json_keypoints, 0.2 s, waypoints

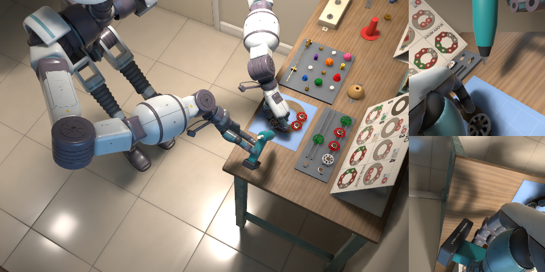R 793 58 177, 99 7 -13, -15 44 -88, 39, tips 25 49 154, 33 96 156, 5 121 153. L 725 276 16, 4 0 -100, -99 12 -4, 26, tips 24 -26 134, 25 -90 136, 9 -54 83. Base. Camera 1204 -448 1476, -39 29 -88, 70 71 -8
{"right": {"points": [674.2, 49.1, 192.7, 797.3, 44.9, 203.3, 788.4, 71.1, 150.9], "thumb": [25.0, 49.4, 153.6], "index": [33.4, 96.4, 155.5], "middle": [5.2, 121.4, 153.2]}, "left": {"points": [720.5, 276.1, 136.0, 702.0, 278.8, 15.3, 747.8, 273.3, 17.0], "thumb": [24.0, -25.7, 133.9], "index": [24.9, -90.2, 135.7], "middle": [8.6, -54.5, 83.0]}, "base": [0.0, 0.0, 0.000]}

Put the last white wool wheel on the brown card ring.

{"right": {"points": [673.9, 49.0, 193.4, 795.9, 48.2, 197.5, 789.2, 67.8, 158.3], "thumb": [31.3, 72.4, 144.5], "index": [30.6, 72.8, 150.9], "middle": [5.2, 121.7, 153.4]}, "left": {"points": [728.3, 276.2, 149.0, 705.1, 279.6, 28.1, 760.3, 272.5, 30.1], "thumb": [22.0, -18.7, 142.8], "index": [23.1, -96.9, 142.5], "middle": [8.6, -54.5, 91.0]}}
